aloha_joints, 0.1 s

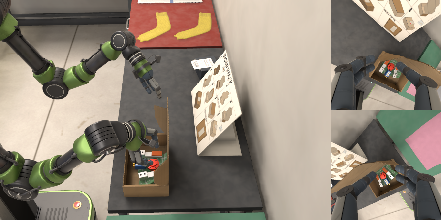R joints 4 15 120 41 -86 130, 607 -167 315, 40 11 -91, -50 -81 -32, 42, tips 0 -30 146, 12 29 147, -12 29 146. L joints 2 16 113 40 -86 126, 623 158 285, 35 -10 -93, 46 -85 26, 47, tips 0 32 145, 12 -32 146, -12 -32 146. Torso joints 697. Base. Camera 635 -803 1151, 2 70 -71, 100 -4 -1
[0.043, 0.284, 1.970, 0.699, -1.497, 2.199, 0.37, 0.000, 0.032, 0.145, 0.012, -0.032, 0.146, -0.012, -0.032, 0.146, 0.070, 0.254, 2.090, 0.708, -1.502, 2.267, 0.33, 0.000, -0.030, 0.146, 0.012, 0.029, 0.147, -0.012, 0.029, 0.146, 0.697, 0.000, 0.000, 0.000]

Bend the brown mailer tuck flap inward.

[0.140, 0.379, 1.749, 0.840, -1.480, 2.358, 0.38, 0.000, 0.034, 0.146, 0.012, -0.033, 0.146, -0.012, -0.034, 0.146, 0.159, 0.317, 1.996, 0.907, -1.469, 2.483, 0.25, 0.000, -0.023, 0.145, 0.012, 0.023, 0.146, -0.012, 0.024, 0.146, 0.696, 0.000, 0.000, 0.000]
